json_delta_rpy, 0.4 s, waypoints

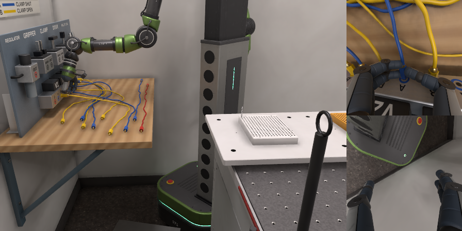R 5 -218 624, 37 16 -92, 78 48 40, 126, tips 0 -75 146, 12 74 147, -12 74 147. L 368 610 910, 28 -4 -96, -58 79 -20, 3, tips 0 8 127, 12 -11 131, -12 -13 132. Base. Camera -997 1221 1346, 67 -65 -37, -70 -71 -1

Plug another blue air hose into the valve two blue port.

{"right": {"position": {"x": -0.1, "y": -0.2, "z": 0.0}, "rotation": {"roll": 0.2, "pitch": 0.0, "yaw": -0.2}, "thumb": {"thumb_x": 0.0, "thumb_y": 0.1, "thumb_z": 0.0}, "index": {"index_x": 0.0, "index_y": -0.1, "index_z": 0.1}, "middle": {"middle_x": 0.0, "middle_y": -0.1, "middle_z": 0.1}}, "left": {"position": {"x": 9.2, "y": 10.8, "z": 1.7}, "rotation": {"roll": 0.3, "pitch": 0.1, "yaw": -0.4}, "grip": 0.00, "thumb": {"thumb_x": 0.0, "thumb_y": -16.9, "thumb_z": -12.5}, "index": {"index_x": 0.0, "index_y": 13.6, "index_z": -8.6}, "middle": {"middle_x": 0.0, "middle_y": 19.1, "middle_z": -12.0}}, "base": {"forward": -0.1, "left": -0.1, "turn_left": 0.0}}
